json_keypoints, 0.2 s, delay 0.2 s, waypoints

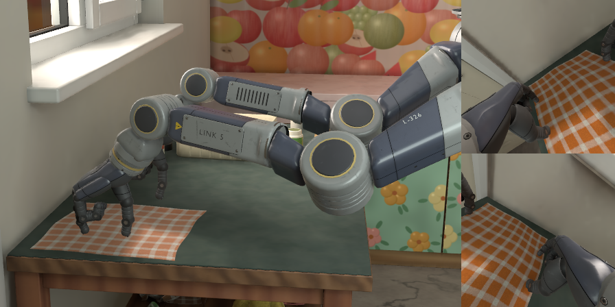R 722 -107 819, 0 13 -99, 100 -7 -1, 37, tips 15 11 124, 15 82 126, 6 44 75, -10 40 66, -21 39 59. L 735 96 820, -3 -13 -99, -100 7 2, 37, tips 15 -11 124, 15 -82 125, 6 -44 74, -10 -40 66, -22 -39 59. Base. Camera 373 1273 1278, 12 -96 -26, -99 -13 0
{"right": {"points": [722.5, -122.9, 937.6, 693.5, -104.8, 819.1, 750.7, -108.7, 818.4], "thumb": [14.9, 10.7, 124.2], "index": [15.2, 82.3, 125.6], "middle": [6.4, 43.7, 74.6], "ring": [-10.2, 40.4, 66.1], "little": [-21.2, 39.2, 59.4]}, "left": {"points": [738.2, 112.0, 938.7, 706.5, 98.1, 820.3, 763.8, 94.2, 819.3], "thumb": [14.9, -10.6, 124.5], "index": [14.9, -82.3, 125.2], "middle": [6.5, -43.8, 74.3], "ring": [-9.9, -40.0, 66.0], "little": [-21.5, -39.0, 59.3]}, "base": [0.0, 0.0, 0.000]}

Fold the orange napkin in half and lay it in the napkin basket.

{"right": {"points": [724.4, -123.2, 920.6, 695.8, -105.2, 801.9, 753.0, -109.1, 801.4], "thumb": [15.0, 10.8, 124.2], "index": [15.2, 82.5, 125.6], "ring": [-10.3, 40.4, 66.2], "little": [-20.9, 39.2, 59.4]}, "left": {"points": [740.1, 112.1, 919.5, 709.1, 98.3, 800.9, 766.4, 94.4, 800.3], "thumb": [15.0, -10.6, 124.5], "index": [15.0, -82.5, 125.2], "ring": [-10.0, -40.3, 64.6], "little": [-21.1, -39.3, 59.1]}, "base": [0.0, -0.2, 0.000]}
